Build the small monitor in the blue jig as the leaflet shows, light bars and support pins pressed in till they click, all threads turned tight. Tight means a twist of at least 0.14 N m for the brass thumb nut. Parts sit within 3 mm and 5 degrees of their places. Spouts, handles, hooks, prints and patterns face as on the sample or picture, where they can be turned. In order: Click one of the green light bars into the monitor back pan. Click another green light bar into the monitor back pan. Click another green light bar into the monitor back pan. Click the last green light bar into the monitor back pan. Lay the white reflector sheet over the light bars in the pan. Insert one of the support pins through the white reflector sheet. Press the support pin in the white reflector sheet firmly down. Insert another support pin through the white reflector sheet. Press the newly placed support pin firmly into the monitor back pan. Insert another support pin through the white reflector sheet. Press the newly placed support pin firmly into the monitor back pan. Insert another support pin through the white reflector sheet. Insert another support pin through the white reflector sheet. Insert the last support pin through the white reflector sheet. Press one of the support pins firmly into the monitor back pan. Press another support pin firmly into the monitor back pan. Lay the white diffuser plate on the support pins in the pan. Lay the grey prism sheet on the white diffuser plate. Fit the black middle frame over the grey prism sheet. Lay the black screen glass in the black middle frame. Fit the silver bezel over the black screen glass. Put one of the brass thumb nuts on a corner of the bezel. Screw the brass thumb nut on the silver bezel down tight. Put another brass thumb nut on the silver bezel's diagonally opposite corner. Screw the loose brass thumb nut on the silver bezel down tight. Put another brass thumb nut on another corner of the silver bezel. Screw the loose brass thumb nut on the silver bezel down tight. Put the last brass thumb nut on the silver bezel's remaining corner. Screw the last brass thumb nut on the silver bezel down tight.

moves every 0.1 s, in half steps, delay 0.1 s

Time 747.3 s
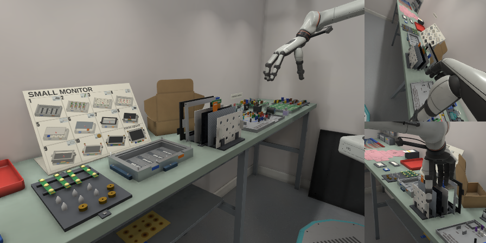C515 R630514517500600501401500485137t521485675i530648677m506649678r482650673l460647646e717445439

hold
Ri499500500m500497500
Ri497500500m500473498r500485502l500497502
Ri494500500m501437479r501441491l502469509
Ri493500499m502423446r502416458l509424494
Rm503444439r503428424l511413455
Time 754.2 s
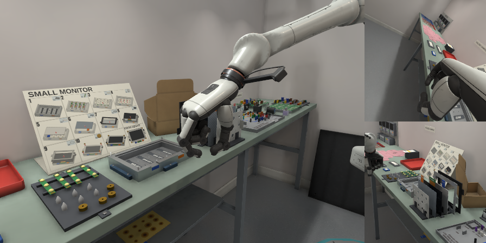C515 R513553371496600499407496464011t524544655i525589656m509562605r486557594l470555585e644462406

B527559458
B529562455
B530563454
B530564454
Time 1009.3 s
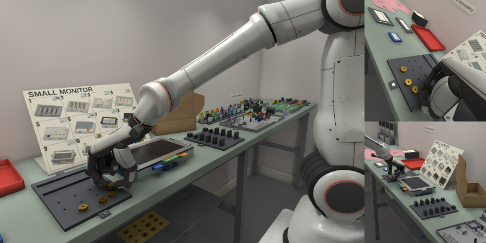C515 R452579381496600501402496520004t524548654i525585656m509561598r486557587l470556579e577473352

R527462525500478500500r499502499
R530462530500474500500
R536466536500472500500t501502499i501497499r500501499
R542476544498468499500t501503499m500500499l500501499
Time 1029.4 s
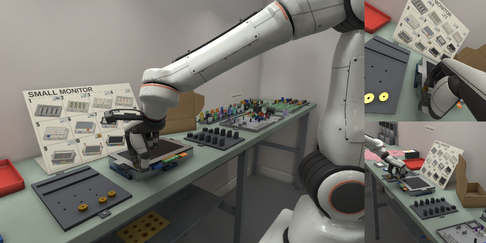C515 R468573396497600505460494592005t524548654i526583656m509564589r485561580l469559572e584473350

R500500497500594497500
R500500497500598497500
R500500497500602497500
R498500499498604496500
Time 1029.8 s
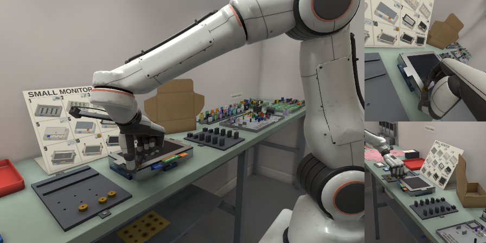C515 R468573396500600506530494595005t524547655i526582656m509564589r485561580l469559572e563475352

R498500499497606498500
R498500499497606498500
R498500499497604498500
R497500500496604499500
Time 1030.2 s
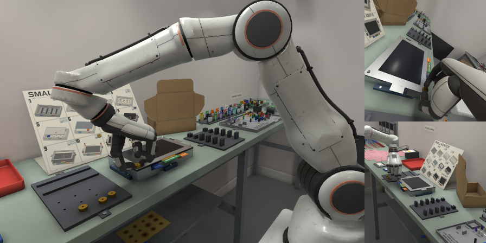C515 R467573395503600504589495545005t523547655i526583656m509564589r485561580l469559572e539485356

R499500502496606499500
R499500502494598501500t501503499i500497499
R499500502494584501500t500501500i500499500
R500498500494560501500t500499500i500500499
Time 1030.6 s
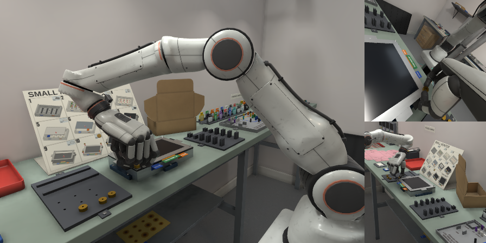C515 R467573395505600501596496471005t523548655i525584657m509564589r485561580l469559572e528494367

R501500498496532502500t500498500i500501499
R501500498496510502500t500497500i500501499
Rt500496500i500502500
Rt500495500i499505500m500499505r500498503l501498503
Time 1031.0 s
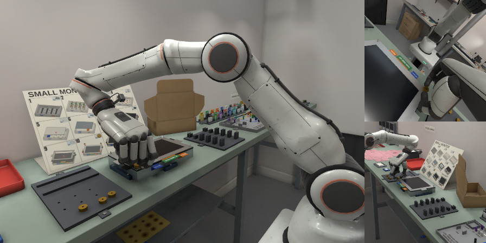C515 R467574395504600498587495452008t523546655i525586656m509564589r485561580l469559572e528496371

Rt501496500i499506500m500499508r501496505l500498505
Rt501497500i499504500m500499508r500497510l501497508
R504498498t501498500i500501500m500500509l501498507
Ri500499500m500499508r500500506l501500504
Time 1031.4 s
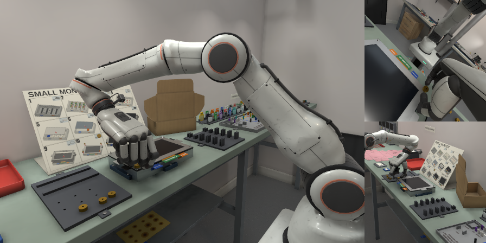C515 R467574395504600498588495452014t524542654i524591656m509563597r486557587l469556579e528496371

Rr500500503l501500502
Rt500502500r500500503l501500503
Rm499500502r500500503l500500502
R503498500500498500500l500500502
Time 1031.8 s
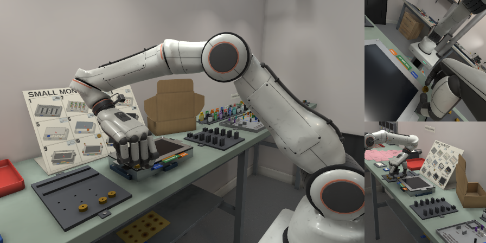C515 R467574395504600497588495452014t524541654i525591657m509562604r486557592l470556583e528496371

R503498500500476500500t500501500
R503498500500448500500
R504498498502424501500
R506498499502406501500
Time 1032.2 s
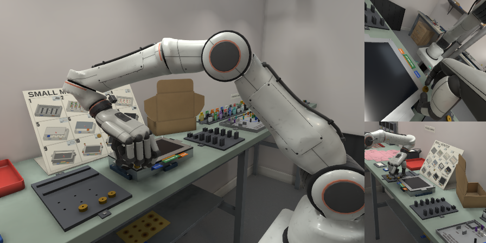C515 R467574395504600498597495477013t524543654i525591657m508561605r486557594l469556584e528495369

R506498499501396498500
R504498501503396500500
R503496502503396500500
R501496508502394501500i501497499
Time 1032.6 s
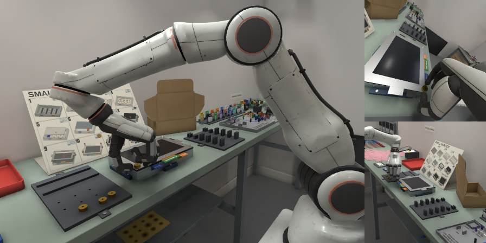C515 R468574394504600502586496550014t524543654i524593657m508562605r486557594l469556584e536487358

R498496513502392501500i501496498
R491496518503392502500i501495498
R481496523502392501500i501495499
R496502505498402499500i500499500
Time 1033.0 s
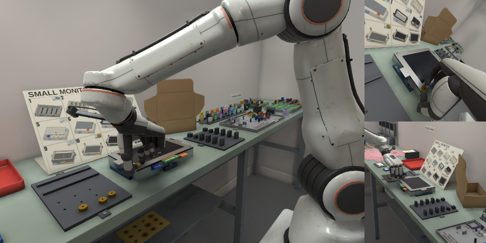C515 R468573396501600506524494597012t524543654i525590656m508562605r486557594l469556584e558476352

R502496501499404502500
R504496501499408502500
R504496501499414504500
R502498501499428504500
